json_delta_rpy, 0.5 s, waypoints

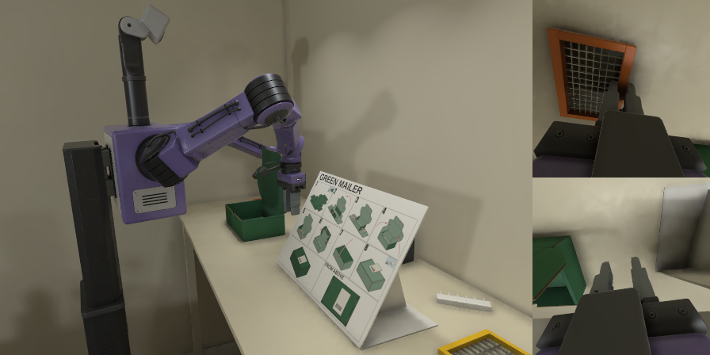R 462 -168 131, 1 1 -100, 0 -100 -1, 30. L 651 323 17, 0 0 -100, -10 -99 0, 12. Base. Camera -112 -1144 476, 44 88 -21, 89 -45 -4

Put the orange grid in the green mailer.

{"right": {"position": {"x": 0.9, "y": 0.3, "z": -0.3}}, "left": {"position": {"x": 0.2, "y": 0.4, "z": 26.7}, "rotation": {"roll": -0.4, "pitch": 0.3, "yaw": 0.0}, "grip": 0.00}, "base": {"forward": -0.1, "left": 0.0, "turn_left": 0.0}}
